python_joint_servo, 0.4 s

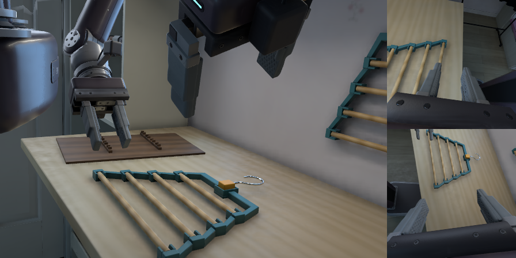R joints 38 -1 36 125 55 52 -9, 303 -194 280, 23 64 -73, 92 10 37, 94. L joints 27 40 36 131 96 47 -37, 242 99 141, 11 -76 -64, -99 -14 -1, 40. Torso joints 844. Base. Camera 131 -526 315, 37 90 -23, 93 -37 7
right.servo_j([0.662, -0.015, 0.624, 2.185, 0.963, 0.908, -0.160])
right.gripper.move(0.094)
left.servo_j([0.467, 0.703, 0.626, 2.280, 1.678, 0.819, -0.638])
left.gripper.move(0.040)
torso.move(0.844)
base.move(0.000, 0.000, 0.000)

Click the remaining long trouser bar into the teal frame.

finish()
